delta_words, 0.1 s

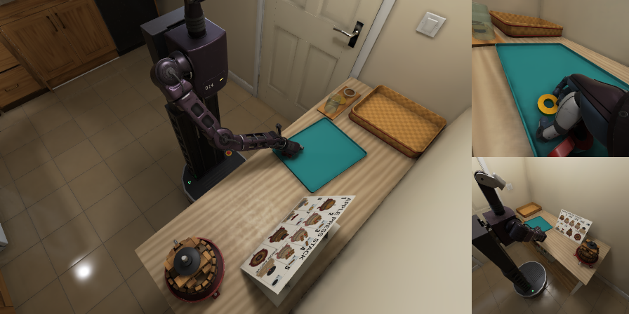R 271 1062 723, 15 88 45, 95 0 -32, 31, tips 14 9 91, 13 69 92, 5 37 62, -8 34 56, -17 33 50. Base. Camera 1066, -2 85 53, 100 2 0

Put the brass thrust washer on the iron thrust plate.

R left 1 down 2 tipaway 0 open 1t498500500i499500500m500501500r500500500l500500500
